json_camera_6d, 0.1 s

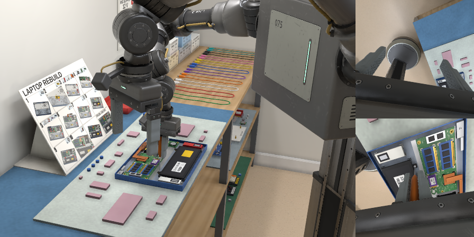R -55 108 1546, -5 93 37, -93 -17 31, 14. L -85 37 964, -4 93 37, -62 -31 72, 110. Base. Camera 766, 4 -93 -37
{"right": {"position": [-0.055, 0.108, 1.546], "rotation": [-0.355, 0.329, -0.875, -0.934, -0.173, 0.313], "gripper": 0.014}, "left": {"position": [-0.085, 0.037, 0.964], "rotation": [-0.785, 0.198, -0.587, -0.618, -0.312, 0.722], "gripper": 0.110}, "base": [0.000, 0.000, 0.000]}

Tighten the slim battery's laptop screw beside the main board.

{"right": {"position": [-0.054, 0.108, 1.546], "rotation": [0.203, 0.367, -0.908, -0.978, 0.032, -0.206], "gripper": 0.000}, "left": {"position": [-0.085, 0.037, 0.964], "rotation": [-0.785, 0.198, -0.587, -0.618, -0.312, 0.722], "gripper": 0.110}, "base": [0.000, 0.000, 0.000]}
